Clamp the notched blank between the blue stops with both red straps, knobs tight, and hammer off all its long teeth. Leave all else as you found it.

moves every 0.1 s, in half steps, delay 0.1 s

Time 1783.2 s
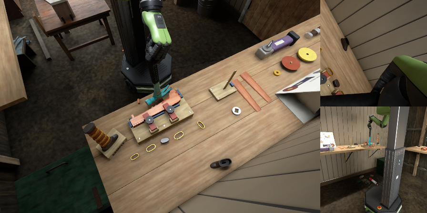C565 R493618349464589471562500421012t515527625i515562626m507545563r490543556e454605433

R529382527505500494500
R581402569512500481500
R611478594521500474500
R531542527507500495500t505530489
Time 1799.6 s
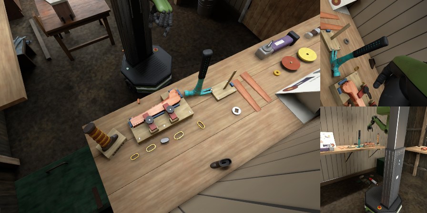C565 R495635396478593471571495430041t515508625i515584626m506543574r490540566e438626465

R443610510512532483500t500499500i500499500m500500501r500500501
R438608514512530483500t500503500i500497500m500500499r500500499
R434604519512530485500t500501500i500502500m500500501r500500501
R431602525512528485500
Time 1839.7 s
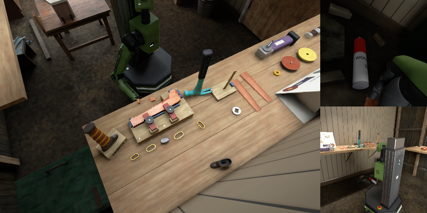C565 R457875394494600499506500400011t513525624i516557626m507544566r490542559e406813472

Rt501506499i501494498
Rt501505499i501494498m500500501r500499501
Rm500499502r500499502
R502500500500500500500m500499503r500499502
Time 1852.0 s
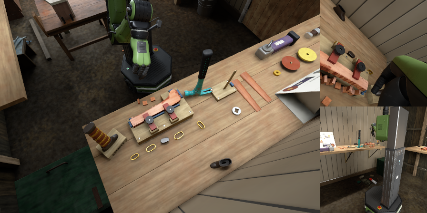C565 R478649360468594491526499404020t515522625i515572625m506543574r490540566e450656422

R500452500e502454500
R502456500e500456500
R502456500e500456500
R500456500e500456500
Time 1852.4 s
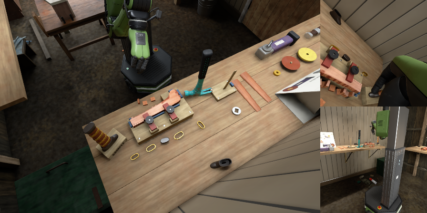C565 R478641360468594491526499404020t515522625i515572625m506543574r490540566e450649422

R500458502e500458500
R500456502e500458500
R500456500e500456500
R500456500e500456500
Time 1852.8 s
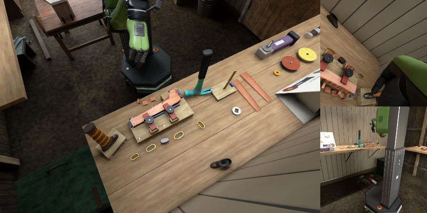C565 R478631360468594490526499404020t515522625i515572625m506543574r490540566e450638422

R500456500e500456500
R500454500e500456500
R500456500e500456500
R502458500e500456500
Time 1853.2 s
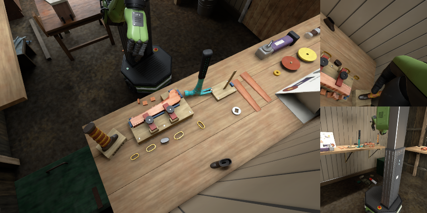C565 R478621360468594491526499404020t515522625i515572625m506543574r490540566e450628422

R502456500e500456500
R502454500e500456500
R500452502e500454500
R500454502e500454500
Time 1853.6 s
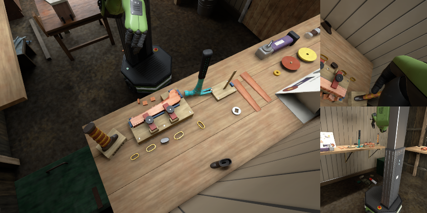C565 R478612360468594491526499404020t515522625i515572625m506543574r490540566e450619422

R500454500e500454500
R500456500e500454500
R500460500e500458502
R500468500e498464504
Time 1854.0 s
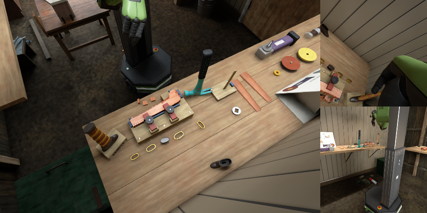C565 R478604360468594491526499404020t515522625i515572625m506543574r490540566e450612422

R500474500e498472504
R500482500e500482502
Re500492500
hold
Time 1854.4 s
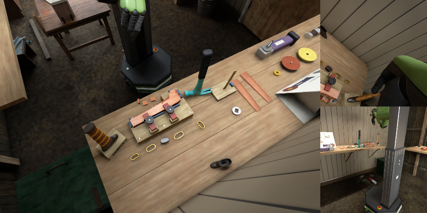C565 R478599360468594490526499404020t515522625i515572625m506543574r490540566e450605423

hold
R517506514500488504500t500498500i500501500
R533516529499476506500t500490500i500510500
R550526545497466510500t500482500i500517500
R557530556497458512500
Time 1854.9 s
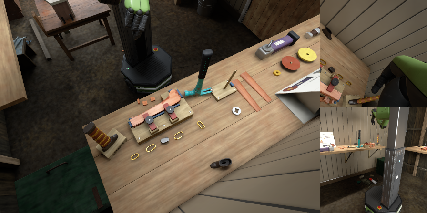C565 R482602364466593486537500407029t515517625i515578626m506543574r490540566e452610426

R562532567495452512500
R561530573493450511500
R556528578493450511500i500501500
R552526582493450511500
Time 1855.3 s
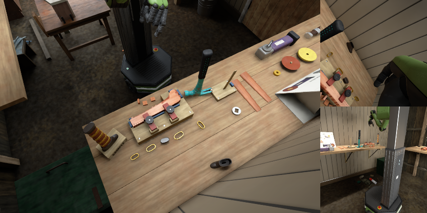C565 R494608377466589470566500425047t515504625i515589625m506543574r490540566e457621436

R548522585489452509500
R542518583489454507500
R531512571489462505500
R521508554492472503500
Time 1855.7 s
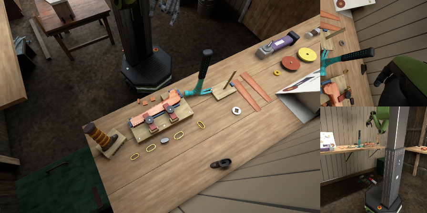C565 R503612394474584453588501452047t515504625i515589625m506543574r490540566e462630450

R511504529496486502500
R505502511
hold
hold
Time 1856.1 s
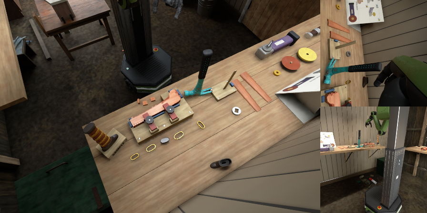C565 R505613399478582448592500461047t515504625i515589625m506543574r490540566e463632453

R502498500500500500500
B500500495
B500500487
B500500477
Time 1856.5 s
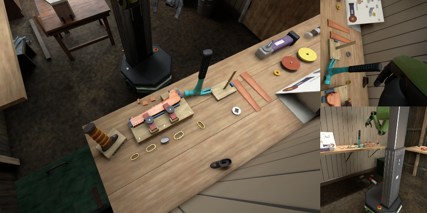C565 R505613399477582448592500460047t515504625i515589625m506543574r490540566e462632453

R496500500 B500500467
B500500458
B500500450
B500500443
